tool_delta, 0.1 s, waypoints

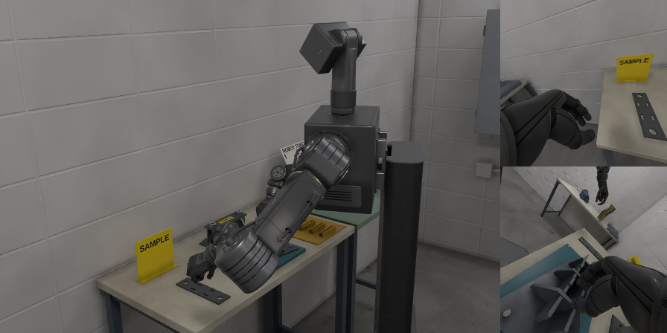R 47 762 1724, -4 100 -5, -59 -6 -81, 20, tips 12 23 105, 20 55 105, 4 56 105, -8 35 50, -18 34 45. L -145 680 1220, 5 89 44, 100 -1 -10, 14, tips 13 -26 104, 20 -52 105, 5 -52 105, -9 -33 56, -18 -33 50. Base. Camera 870, -1 29 96, 100 3 0

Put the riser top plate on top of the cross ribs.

R481577485500500500547t500475500i500524500m501524500r500499505l501498502 L501500500499500501501t500500500i500499500m500500500r500500500l500500500 B500500500
